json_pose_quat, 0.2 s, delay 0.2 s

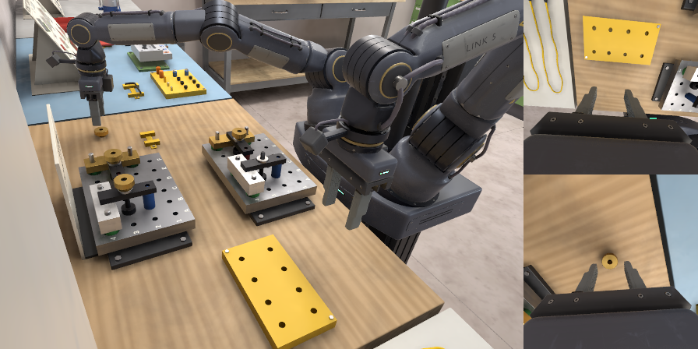R 665 -390 59, 4 -1 -100, -30 -95 0, 49. L 389 279 173, 0 0 -100, 0 -100 0, 50. Base. Camera 733 600 540, -42 -70 -57, -88 46 8
{"right": {"position": [0.665, -0.390, 0.059], "rotation": [0.004, 0.988, -0.150, 0.021], "gripper": 0.049}, "left": {"position": [0.389, 0.279, 0.173], "rotation": [0.001, -1.000, 0.001, 0.000], "gripper": 0.050}, "base": [0.000, 0.000, 0.000]}

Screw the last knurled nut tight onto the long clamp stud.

{"right": {"position": [0.665, -0.389, 0.054], "rotation": [0.004, 0.988, -0.151, 0.023]}, "left": {"rotation": [0.000, -1.000, 0.001, 0.000]}}
